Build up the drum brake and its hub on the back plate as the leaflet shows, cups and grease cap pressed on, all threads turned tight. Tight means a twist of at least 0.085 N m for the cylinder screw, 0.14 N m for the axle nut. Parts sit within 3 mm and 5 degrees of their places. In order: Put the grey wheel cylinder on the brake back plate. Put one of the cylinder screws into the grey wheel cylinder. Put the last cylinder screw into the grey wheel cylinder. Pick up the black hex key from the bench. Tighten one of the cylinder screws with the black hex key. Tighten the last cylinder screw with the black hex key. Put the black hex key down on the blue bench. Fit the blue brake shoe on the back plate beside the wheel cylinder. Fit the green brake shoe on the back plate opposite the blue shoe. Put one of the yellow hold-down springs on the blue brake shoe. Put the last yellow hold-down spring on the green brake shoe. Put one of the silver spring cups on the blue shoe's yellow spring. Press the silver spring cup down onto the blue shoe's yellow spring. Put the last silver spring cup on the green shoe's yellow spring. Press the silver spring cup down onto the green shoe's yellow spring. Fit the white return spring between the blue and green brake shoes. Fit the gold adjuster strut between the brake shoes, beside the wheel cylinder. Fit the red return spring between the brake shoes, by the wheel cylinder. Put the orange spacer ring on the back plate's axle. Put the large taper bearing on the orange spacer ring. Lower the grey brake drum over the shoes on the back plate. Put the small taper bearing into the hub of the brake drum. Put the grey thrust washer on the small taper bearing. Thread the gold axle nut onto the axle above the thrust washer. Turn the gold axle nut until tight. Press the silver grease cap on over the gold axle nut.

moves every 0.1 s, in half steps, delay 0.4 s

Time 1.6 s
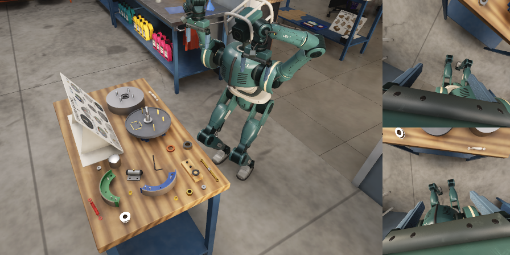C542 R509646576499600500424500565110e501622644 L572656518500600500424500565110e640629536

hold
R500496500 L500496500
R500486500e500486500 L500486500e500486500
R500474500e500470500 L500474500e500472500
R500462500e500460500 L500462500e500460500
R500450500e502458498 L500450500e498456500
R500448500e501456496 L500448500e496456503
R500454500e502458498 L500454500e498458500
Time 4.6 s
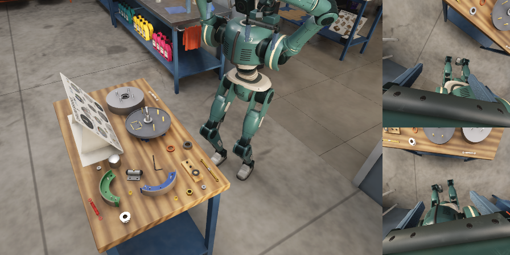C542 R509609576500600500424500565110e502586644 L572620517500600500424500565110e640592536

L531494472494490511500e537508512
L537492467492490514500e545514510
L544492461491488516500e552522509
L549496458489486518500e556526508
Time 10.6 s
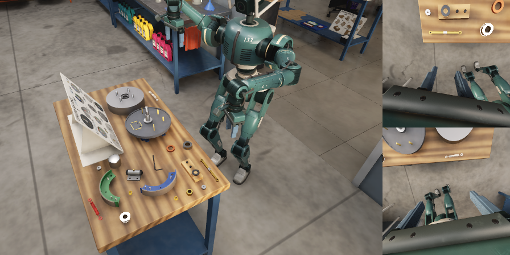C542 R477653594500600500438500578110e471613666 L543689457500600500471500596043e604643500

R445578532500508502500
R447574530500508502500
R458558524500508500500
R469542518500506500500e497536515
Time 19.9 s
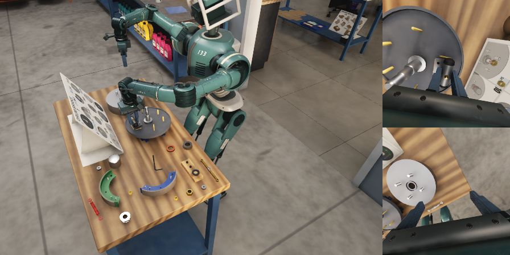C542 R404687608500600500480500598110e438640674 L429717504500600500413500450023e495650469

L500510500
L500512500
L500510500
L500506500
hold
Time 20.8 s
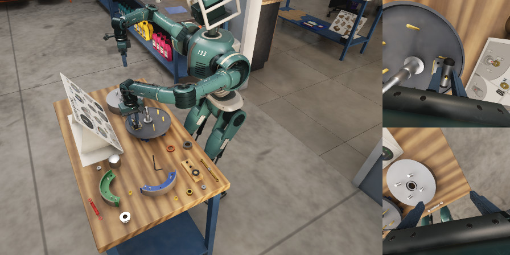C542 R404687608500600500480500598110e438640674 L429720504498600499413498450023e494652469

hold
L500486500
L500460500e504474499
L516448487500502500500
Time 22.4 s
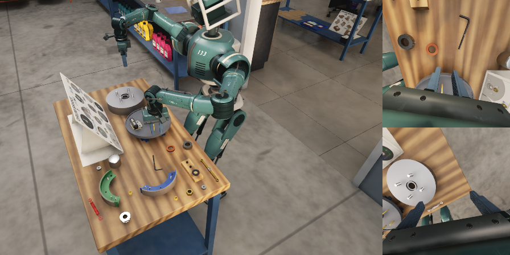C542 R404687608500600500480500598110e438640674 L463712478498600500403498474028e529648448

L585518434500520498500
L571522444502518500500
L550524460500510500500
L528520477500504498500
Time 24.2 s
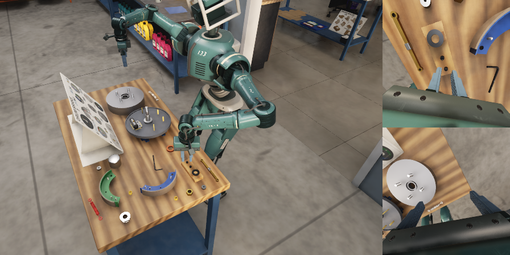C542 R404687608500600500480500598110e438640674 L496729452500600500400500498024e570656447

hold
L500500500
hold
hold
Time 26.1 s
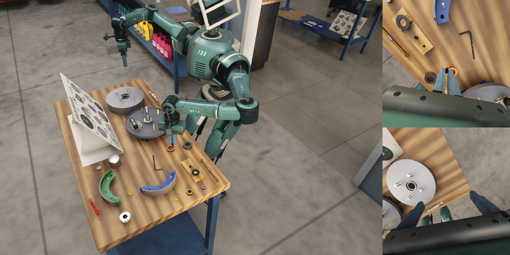C542 R404687608500600500480500598110e438640674 L478714467500600499406500533008e550650445

L419490570500536502500
L421496569500538500500
L425506567498540500500
L428516562500538502500
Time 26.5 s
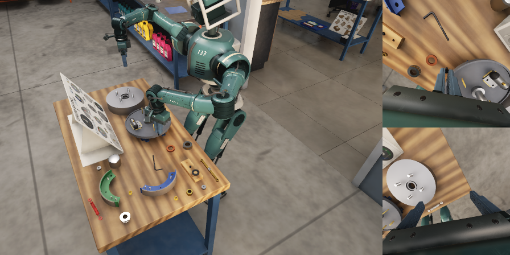C542 R404687608500600500480500598110e438640674 L461711483500600500417500556008e527647449

L449528544500530502500
L472534523500520502500e471516522
L489524508e489508508
Le496502503
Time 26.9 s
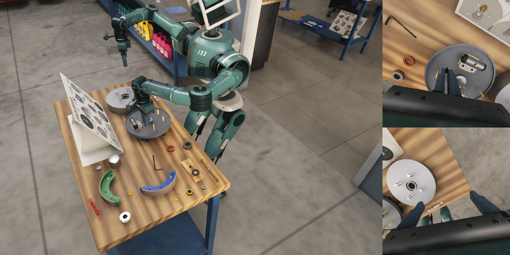C542 R404687608500600500480500598110e438640674 L444711498500600499436501577008e507647459

L500502500500500500500
hold
hold
L504500499
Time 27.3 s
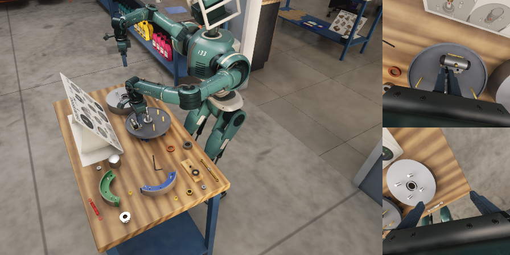C542 R404686608500600500480500598110e438640674 L436716504499600499449500586008e499650464

L504504497
L502508498
L502514500
L500516500
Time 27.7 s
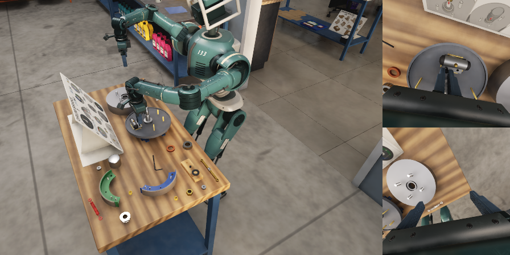C542 R404687608500600500480500598110e438640674 L436717504499600499450500586008e499650465

L500516500
L500510500
hold
hold
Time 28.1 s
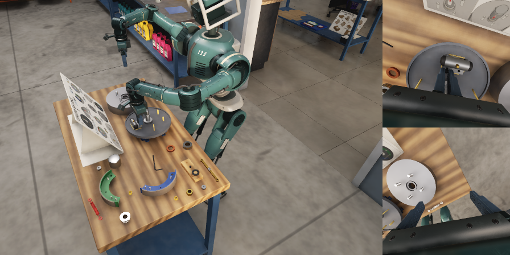C542 R404687608500600500480500598110e438640674 L437719504500600499449500586008e499651464

L502504498500500500510
L502504498500500500507
hold
hold
L502486500500498500500
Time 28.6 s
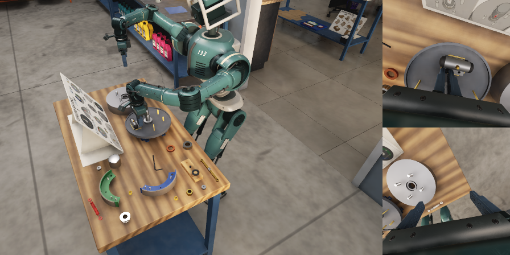C542 R404687608500600500480500598110e438640674 L437720504499600499450500586008e499652464

L507464495500494500500
L524452477500486500500
L550458452500476500500e556472461
L569472434500470500503e580476449
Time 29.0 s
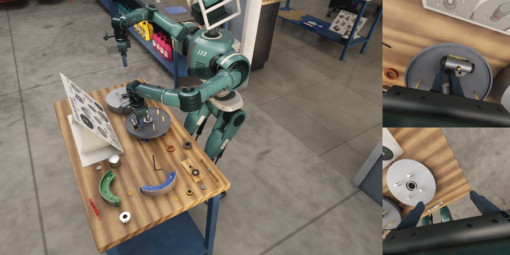C542 R404687608500600500480500598110e438640674 L437721504499600499450500586015e499652464

L578490429500470498500
L578500427502470498500
L580508426500472500500
L580510426500474500500
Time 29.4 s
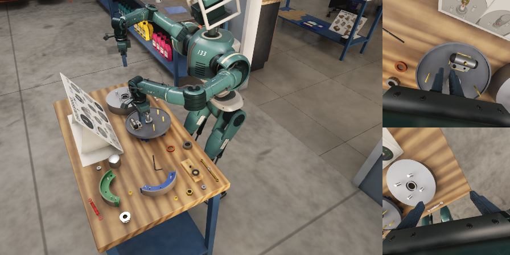C542 R404687608500600500480500598110e438640674 L442712499499600499441500581015e506647459

L582510426500476498500e599504476
L578510427500476498503
L578508427500476498500
L580510426500474498500
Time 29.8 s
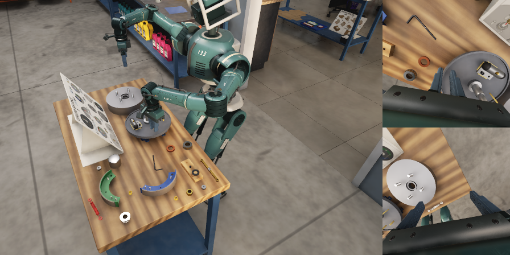C542 R404687608500600500480500598110e438640674 L459711483499600499425500566018e526647449

L580512426500472500500
L578514427500472500500
L575516429500472498500
L564520439500476498500
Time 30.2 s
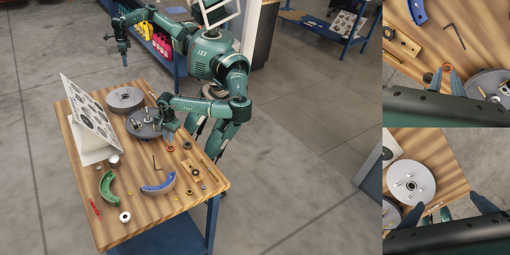C542 R404687608500600500480500598110e438640674 L477713467500600500414500551021e548650445

L547524457500484500500
L526518475500492500500
L510510490
hold
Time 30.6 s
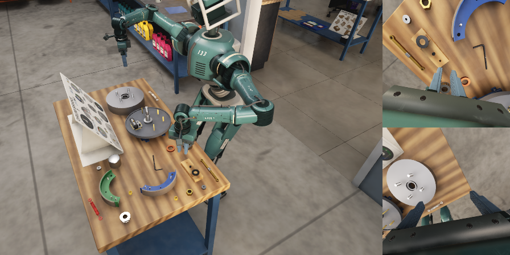C542 R404687608500600500480500598110e438640674 L494716452500600500405500532021e569654447

hold
hold
hold
hold
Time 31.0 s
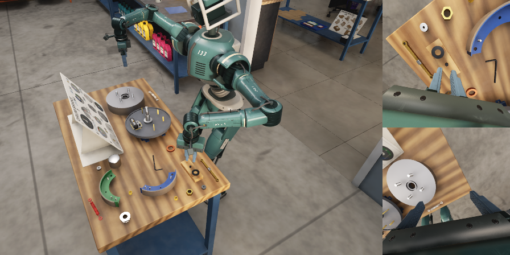C542 R404687608500600500480500598110e438640674 L501720445500600500403500524021e575656449

hold
L498500500
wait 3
L500524500
L500546500
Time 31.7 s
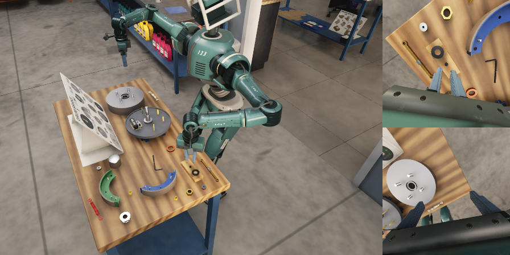C542 R404687608500600500480500598110e438640674 L500720445500600500403500524021e575656449

L500552500
L500542498
L500524500
hold
hold
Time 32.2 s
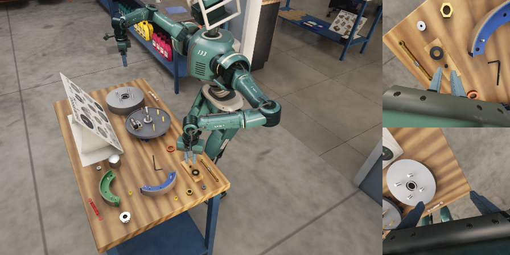C542 R404687608500600500480500598110e438640674 L500725446500600500403500524021e574656449

L500500500500498500479
hold
L500500500500500500500
hold
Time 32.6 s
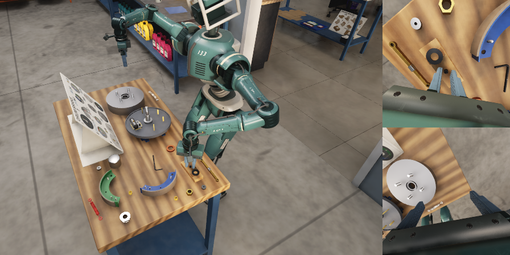C542 R404687608500600500480500598110e438640674 L500731445500600500403500524021e573657448

hold
hold
L498472500500502500500
L492446503500506500500
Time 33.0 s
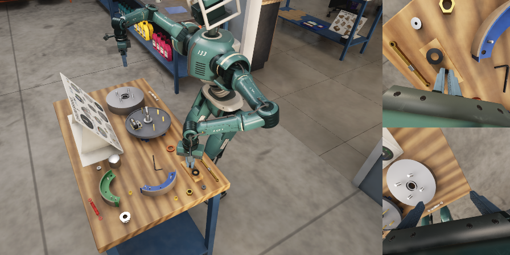C542 R404687608500600500480500598110e438640674 L500731445500600500403500524009e573657448

Re500500500 L473432521500516500500e481480495
L448434538500524500500
L426450552500526500500
L416472562500524500500
L413484569500522500500
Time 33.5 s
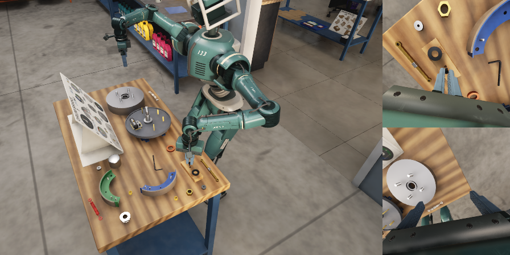C542 R404687608500600500480500598110e438640674 L499723446500600500404500527009e574657449

L418488572500520500500e402482498
L418488576500522500500e398478507
L421490578500524500500
L423492579500524502500
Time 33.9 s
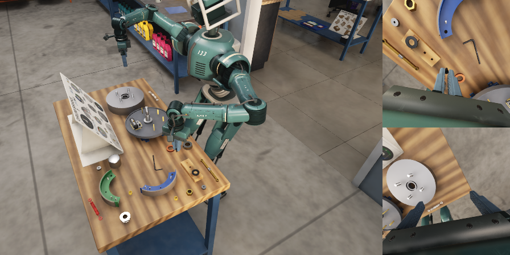C542 R404687608500600500480500598110e438640674 L483714458500600499410500544009e559652446

L425492581500524502500
L427492580500524502500
L428492582500524500500e408490539
L428496582500524500500e409490547
